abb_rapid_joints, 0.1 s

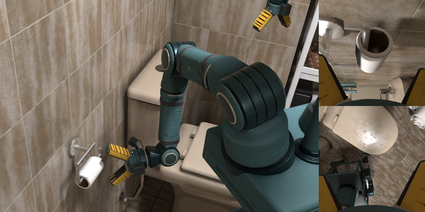R joints 4 33 -9 96 -20 49 1, 563 -307 577, 0 0 -100, 0 -100 0, 87. L joints -2 101 -24 90 -93 82 -85, 419 359 252, 14 99 -9, -9 -8 -99, 87. Torso joints 135. Camera -467 669 1145, 72 -39 -57, -43 -90 7
T_ROB_R: MoveAbsJ [4.3,32.6,-9.1,96.4,-19.8,48.8,0.9], vmax, fine, tool0;
T_ROB_R: g_MoveTo 87.0;
T_ROB_L: MoveAbsJ [-2.2,101.4,-23.7,89.8,-92.6,82.0,-84.7], vmax, fine, tool0;
T_ROB_L: g_MoveTo 86.9;
Set_torso [134.7];

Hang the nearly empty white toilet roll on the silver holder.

T_ROB_R: MoveAbsJ [4.3,32.6,-9.1,96.5,-19.8,48.8,1.0], vmax, fine, tool0;
T_ROB_L: MoveAbsJ [-5.6,102.0,-20.5,90.9,-89.3,84.5,-84.3], vmax, fine, tool0;
T_ROB_L: g_MoveTo 87.2;
